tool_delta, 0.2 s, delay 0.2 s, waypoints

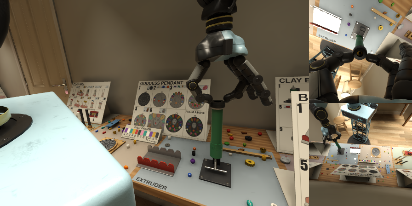R 169 114 388, 3 100 0, 100 -3 -9, 28, tips 0 -29 158, 30 105 171, 0 23 160, -30 106 171. Camera 1141, -2 26 97, 100 8 0

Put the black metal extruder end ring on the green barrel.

R501497501500497593485t500503499i500501500m500496498r500500500
